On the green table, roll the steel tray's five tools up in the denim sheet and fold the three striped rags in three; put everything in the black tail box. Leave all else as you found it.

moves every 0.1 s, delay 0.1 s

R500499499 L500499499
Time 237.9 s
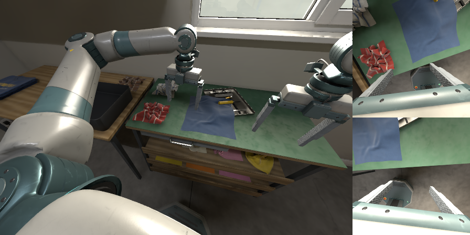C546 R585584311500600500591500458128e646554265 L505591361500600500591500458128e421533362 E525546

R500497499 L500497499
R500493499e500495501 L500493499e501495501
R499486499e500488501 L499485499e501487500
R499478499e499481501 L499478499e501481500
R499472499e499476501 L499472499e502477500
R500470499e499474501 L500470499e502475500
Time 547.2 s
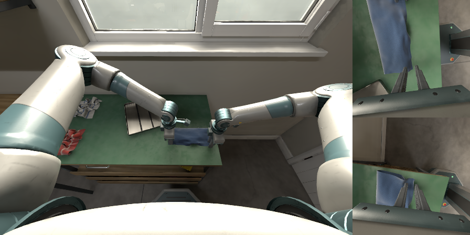C552 R550671331500600500500500400019e625565318 L490660331500600500500500400026e417549341 E500552

R499501499
hold
R500501499500500500495
hold
hold
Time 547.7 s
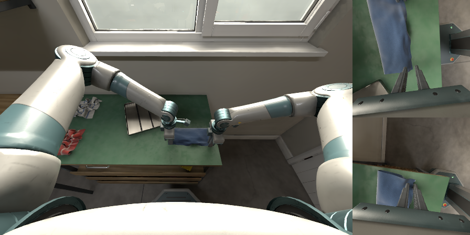C552 R550671331500600501500501400014e625566318 L490660331500600500500500400026e417549341 E500552

hold
R499502498499500500493
R499501498499500500493
R499501499500500500495
hold
hold
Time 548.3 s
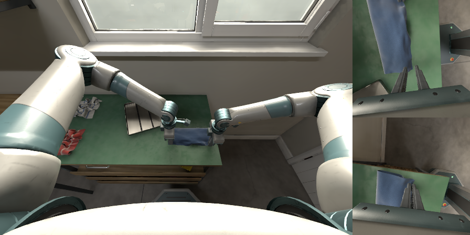C552 R550671331500600500500500400001e625566318 L490660331500600500500500400026e417549341 E500552

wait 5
R499498498501500500500
R499496497503500500500
R500494495505500500500
R500492494507500500500
R500492492507500500500
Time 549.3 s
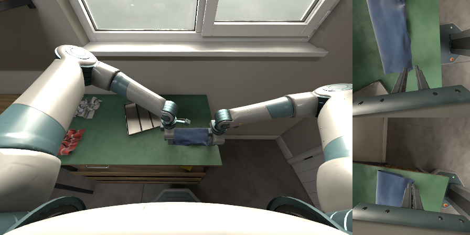C552 R550670330500600503500503400001e626566318 L490660331500600500500500400026e417549340 E500552

R499493490507500500500
R499494489506500500500
R499495488506500500500
R499496489505500500500
R499497490505500500500
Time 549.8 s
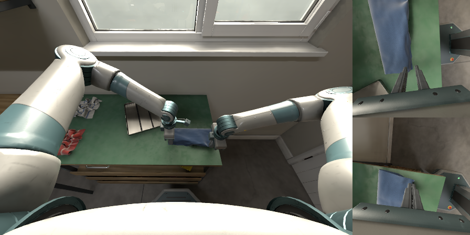C552 R550668326500599513500513401001e628568315 L490660331500600500500500400026e417549340 E500552

R499498491504500500500
R499499492503500500500
hold
R499499497
hold
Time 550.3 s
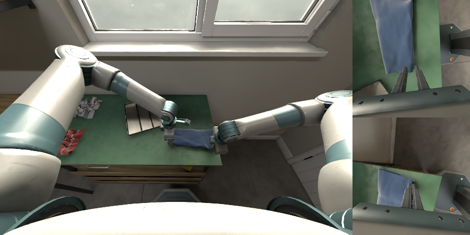C552 R550667323500599517500517401001e629569314 L490660331500600500500500400026e417549341 E500552

hold
hold
R499493500
R499487501499500500500
R498483502e498484505
R498481502498500499500e498483506
